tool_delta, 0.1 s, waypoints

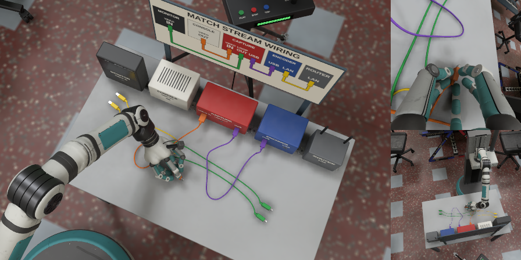R -74 1380 281, 46 72 -52, -86 21 -46, 26, tips 0 -21 147, 21 -7 147, 13 17 147, -11 16 146, -19 -7 146. Base. Camera 1403, 0 95 30, 100 0 0

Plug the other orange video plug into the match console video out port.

R499501501500499500496t500503500i496501500m498497500r500499501l502502501 B500500500
